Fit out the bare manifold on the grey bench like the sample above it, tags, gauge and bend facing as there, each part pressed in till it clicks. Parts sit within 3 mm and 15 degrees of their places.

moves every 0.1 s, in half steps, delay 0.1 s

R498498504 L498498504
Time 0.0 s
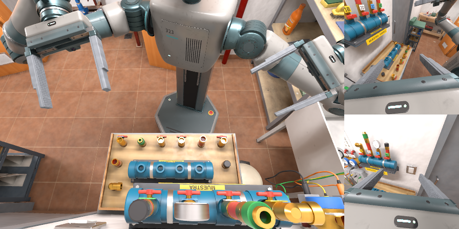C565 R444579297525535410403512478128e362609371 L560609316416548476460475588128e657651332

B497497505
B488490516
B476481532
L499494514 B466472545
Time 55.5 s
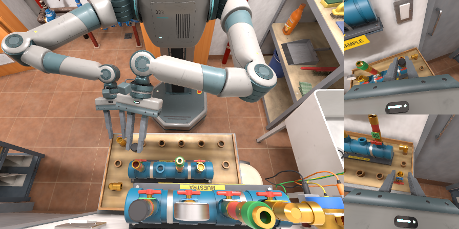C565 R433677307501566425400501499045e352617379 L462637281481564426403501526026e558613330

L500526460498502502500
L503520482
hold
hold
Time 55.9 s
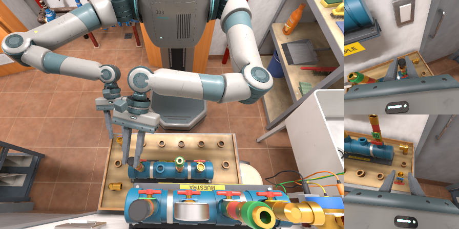C565 R433677307501566425400501499045e352617379 L460640272479563426404500527026e557616330

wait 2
L502498502
hold
L504498504
L506498504
hold
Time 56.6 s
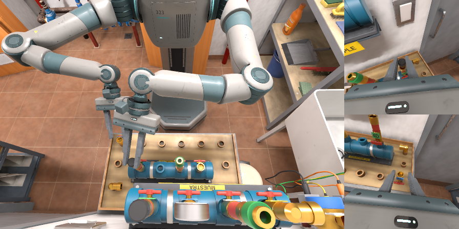C565 R433677307501566425400501499045e352617379 L460641272479563426404500527026e557617330

hold
hold
hold
L504504502
L506510502
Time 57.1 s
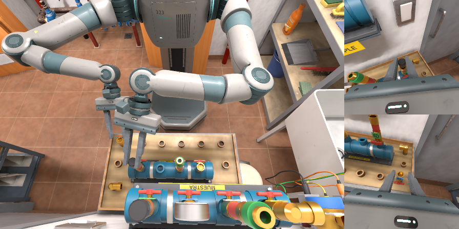C565 R433677307501566425400501499045e352617379 L461641272479563426404500527026e557617330

L506518502
L504524502
L504532502
L504540504502500500500
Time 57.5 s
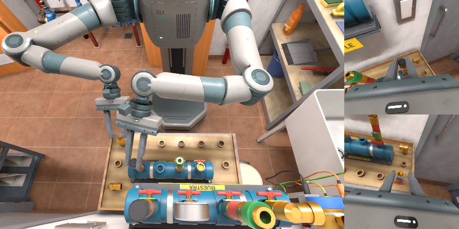C565 R433677307501566425400501499045e352617379 L461644272479563425404500527026e558618330

L504554504506500498500
L504564504508500498500
L504564504
L504554504
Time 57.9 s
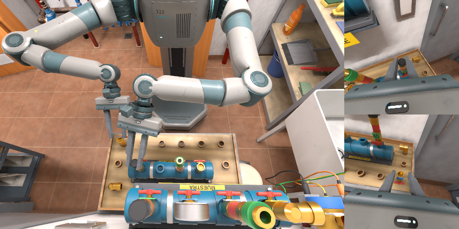C565 R433677307501566425400501499045e352617379 L461647272478562425404499527026e558622330

L504532500508500496500
L504508500506500498500e498492500
L504500500e498484498
L504496500504498498500e498484498
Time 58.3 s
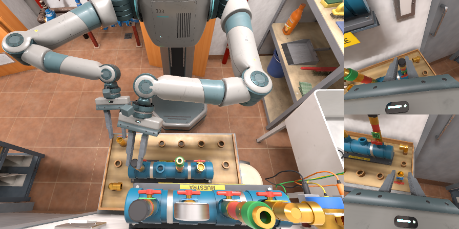C565 R433677307501566425400500499045e353617379 L461647272478562425404499527026e559622330

L506494502e494494500
Le498498500
hold
hold
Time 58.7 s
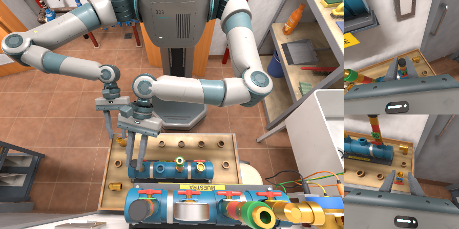C565 R433677307501566425400501499045e352617379 L461647272479563425404499527026e559620330

hold
hold
R506514492500502502500 L504496504500500498520
R509528481500504502500 L502498502
R509544475500506500500
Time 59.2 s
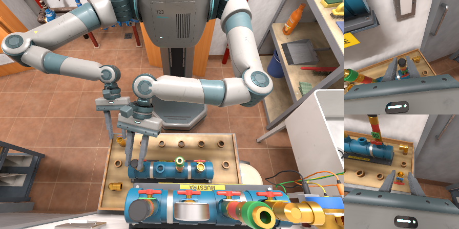C565 R434678306500566425400500500045e353617378 L461647272479563425404500527045e559620330

R507548476 L502496504
R503540484 L505478518
R504522492500502500460 L510454540
R502508498500500500460 L518430567
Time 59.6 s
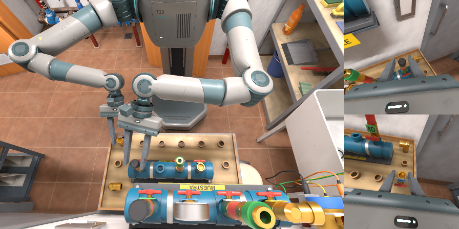C565 R434686302499566425400500502045e355622375 L461646273479563425404500527046e558620330

R504500502500500500460 L527422585500498500510
L551448585500496500500
R504496502 L576486572500492500510
R502476502e502480498 L606520540500490500500
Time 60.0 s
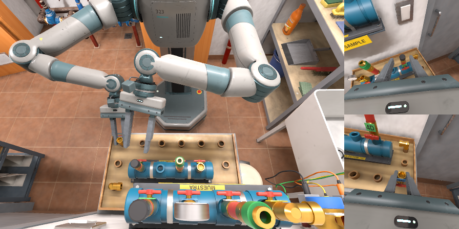C565 R434686302499566425400501502028e356623375 L466636285480563425403500526066e561614330

R506450500e500466496 L629538513500488500500e607528512
R520418495e511448487 L642546492500488500500
R542398492e528438470 L643548484500488500500
R573400482e559436443 L643552482500488500500
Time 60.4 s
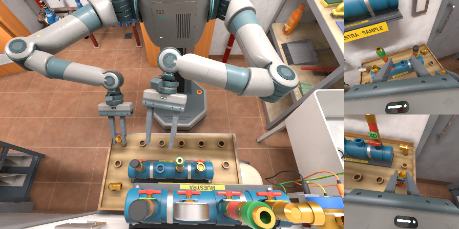C565 R436679301499566425400501502028e356619374 L485641287484562423402500520066e576617332

R601412473 L643552480500488500503
R620428465 L643552478500490500500
R632440463e617462408 L645550478500490500500
R636448463e629466411 L643550478500490500500
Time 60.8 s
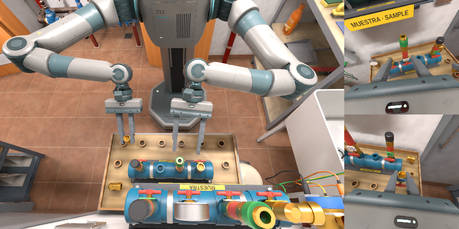C565 R451665297499567426400500502028e367609364 L508650283488562422401500515069e596623337

R636452459498500500500e628464421 L643548480500488500500
R629454447 L641548478500488500500
R616460432 L639548472500488500500e598526569
R585470409 L632546455500488498500e581520562
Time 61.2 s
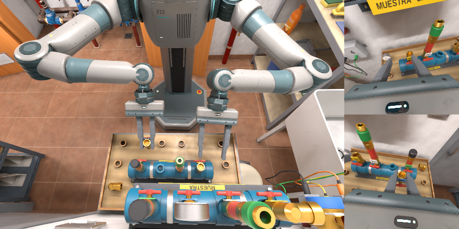C565 R472658289498566425400500503028e387603351 L530658280493562422400500509069e615629347

R552486395 L617542434500488498500e561516549
R523508409 L579538410500490500500e521514519
R504522432 L544534393498490500500
R496526462 L517540409
